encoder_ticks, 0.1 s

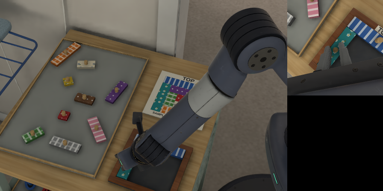R joints -12 52 91 -51 38 113, 554 -1 38, 25 -43 -86, -86 -51 0, 20. Torso joints 538. Base. Camera 542 641 1060, -2 -64 -77, -100 2 1
1907,2643,3084,1470,2482,3332,20,538,0,0,2048

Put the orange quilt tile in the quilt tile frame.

1914,2612,3086,1489,2495,3300,20,538,0,0,2048
